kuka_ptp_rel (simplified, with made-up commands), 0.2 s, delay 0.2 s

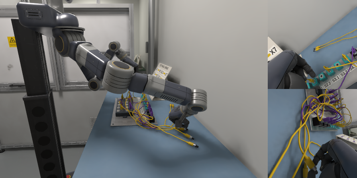R joints 56 68 -91 33 -55 81 28, 544 -398 34, 47 17 -87, -33 95 0, 3, tips 18 34 105, 18 60 108, 7 45 65, -10 43 58, -22 41 53. L joints -30 34 -4 112 -7 -109 10, 440 -10 220, 0 0 -100, -94 34 0, 10, tips 15 -29 124, 15 -64 125, 6 -43 74, -10 -40 66, -22 -39 60. Torso joints 670. Base. Camera 100 -929 405, 34 90 -26, 93 -36 -1

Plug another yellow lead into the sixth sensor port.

R: PTP_REL {A1 0.30, A2 -0.07, A3 -0.10, A4 0.67, A5 -0.09, A6 -0.27, A7 0.29}
R: GRIP(0.0)
L: GRIP(9.7)
